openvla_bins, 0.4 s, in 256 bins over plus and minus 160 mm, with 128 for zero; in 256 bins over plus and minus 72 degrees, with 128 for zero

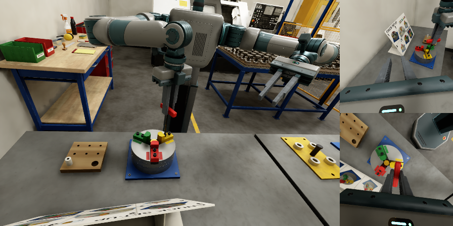R -7 -11 609, -12 82 56, 79 -27 56, 17. L 316 -46 521, -69 70 -20, -65 -48 58, 32. Base. Camera 567, 12 -82 -56

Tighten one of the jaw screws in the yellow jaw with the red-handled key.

128 133 131 128 130 130 0 128 128 128 128 128 128 65 128 128 128
